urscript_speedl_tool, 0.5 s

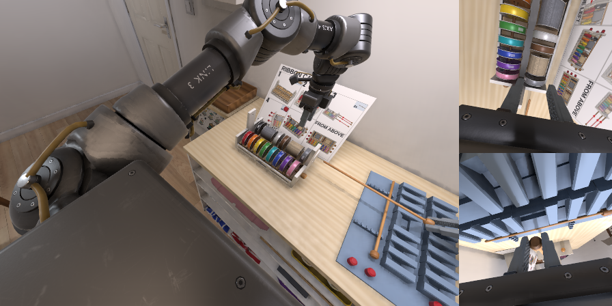R 621 542 170, -50 71 50, -71 0 -71, 21. L 280 406 495, 0 100 -1, 71 0 71, 40. Base. Head 40 50. Camera 627, 0 77 64, 100 0 0

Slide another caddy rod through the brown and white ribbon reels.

speedl(in_tool([0.002, 0.002, -0.002, 0.00, 0.00, 0.00]), a=5) # right
rq_move(228) # right
speedl(in_tool([-0.003, 0.000, 0.001, 0.00, 0.00, 0.00]), a=5) # left
rq_move(163) # left
set_base([0.000, 0.000, -0.005])
set_head([0.00, 0.00])
